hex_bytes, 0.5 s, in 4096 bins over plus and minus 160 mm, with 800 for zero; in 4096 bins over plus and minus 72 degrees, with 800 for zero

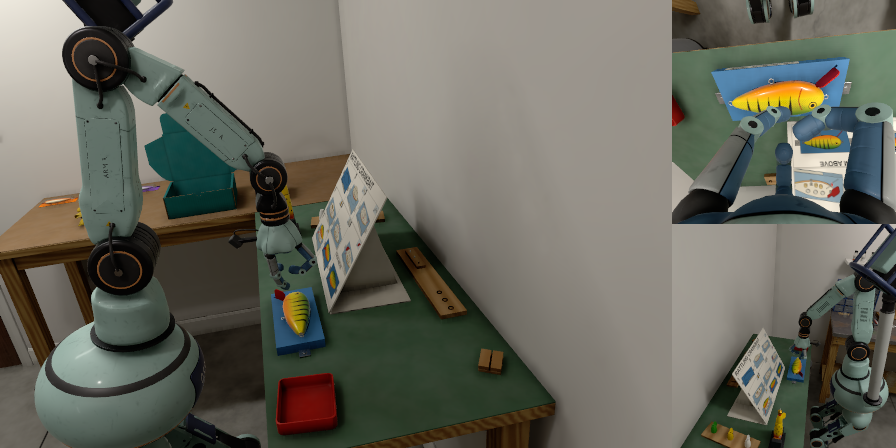R -163 525 918, 0 100 0, 42 0 91, 9, tips 0 0 147, 16 10 108, -16 9 108. Base. Camera 625, -4 40 92, 99 10 0

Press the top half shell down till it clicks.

8008008008008008001748003BF7CCB199C498C4E49D6986800800800
